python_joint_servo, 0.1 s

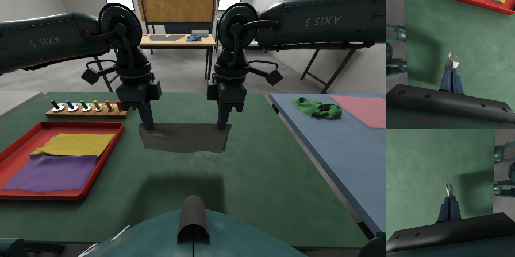R joints 123 28 -106 105 -58 84 -17, 387 -76 192, -6 0 -100, -100 1 6, 2. L joints 110 37 -90 108 -68 97 162, 392 121 191, -5 0 -100, 100 -1 -5, 2. Torso joints 318. Base. Head 0 43. Camera 112 0 432, 73 0 -68, 0 -100 0
right.servo_j([2.150, 0.482, -1.847, 1.840, -1.017, 1.473, -0.305])
right.gripper.move(0.002)
left.servo_j([1.917, 0.647, -1.575, 1.893, -1.193, 1.686, 2.825])
left.gripper.move(0.002)
torso.move(0.318)
base.move(0.000, 0.000, 0.000)
head.move(0.001, 0.751)

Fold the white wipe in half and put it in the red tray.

right.servo_j([2.159, 0.390, -1.830, 1.839, -0.975, 1.450, -0.228])
right.gripper.move(0.000)
left.servo_j([1.927, 0.765, -1.570, 1.989, -1.172, 1.715, 2.811])
left.gripper.move(0.000)
